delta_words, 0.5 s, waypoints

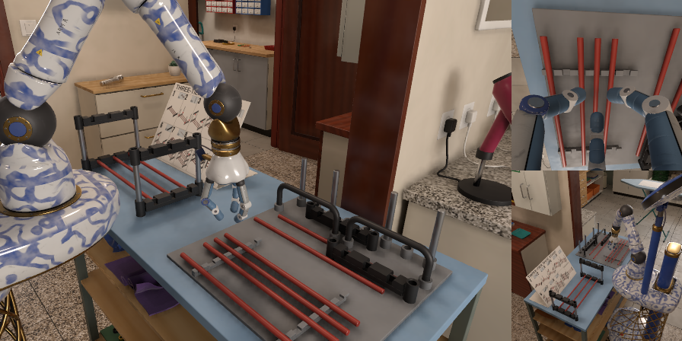R -47 434 765, 5 100 5, 97 -6 24, 30, tips 0 -23 147, 20 11 146, -20 12 146. Base. Camera 1366, 1 40 92, 100 -2 0

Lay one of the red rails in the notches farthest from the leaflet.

R right 59 down 70 near 118 tipnear 1 ccw 28 tipright 4 open 1t500500500i500500500m500500500 B500500500
